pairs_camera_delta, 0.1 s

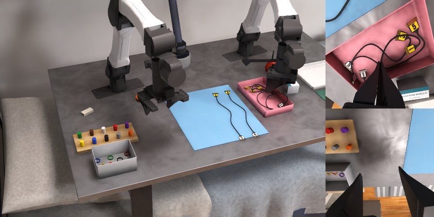R -18 -1 1358, 4 84 53, 88 -28 38, 75. L 384 -68 1579, 2 83 56, 34 -53 77, 3. Camera 919, -1 -81 -59

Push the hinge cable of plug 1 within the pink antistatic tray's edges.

R: position x=+0 y=+0 z=+0 | L: position x=-17 y=+4 z=-1 rotation rx=-0.2 ry=+3.0 rz=+2.1 grip=-1
